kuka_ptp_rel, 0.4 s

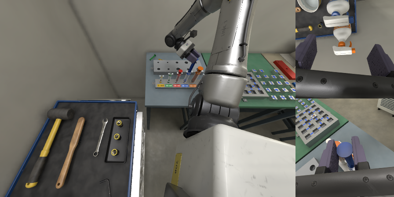R joints -5 129 -56 105 126 -103 -8, 81 -616 231, -89 30 -34, 32 95 0, 27. L joints -4 134 29 100 138 -99 27, 378 366 500, 0 0 -100, 0 100 0, 94. Torso joints 332. Base. Head -71 60. Camera 182 -63 605, 16 -48 -86, -95 -32 0

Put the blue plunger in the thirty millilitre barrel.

R: PTP_REL {A1 -1.11, A2 -2.90, A3 0.51, A4 -0.58, A5 -0.72, A6 1.37, A7 1.77}
R: GRIP(20.7)
